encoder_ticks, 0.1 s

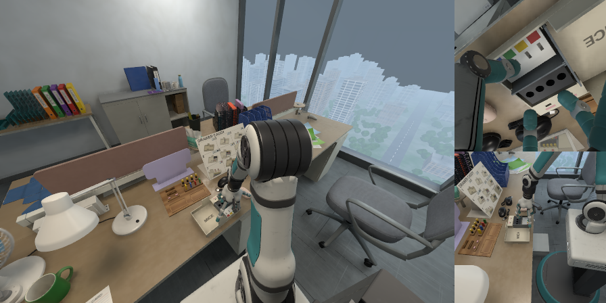R joints 23 11 135 11 27 -41, 431 -130 833, 15 3 -99, 98 16 15, 63, tips 0 -31 146, 112 -37 130, 25 35 147, -26 36 146, -113 -37 129. Torso joints 589. Base. Camera 15 140 1550, 69 -42 -60, -52 -85 0
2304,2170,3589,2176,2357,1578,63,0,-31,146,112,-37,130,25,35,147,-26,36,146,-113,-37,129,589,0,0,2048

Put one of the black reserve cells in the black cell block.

2262,2191,3515,2128,2412,1721,45,0,-26,146,113,-37,129,18,25,147,-19,27,146,-113,-37,129,589,0,0,2048
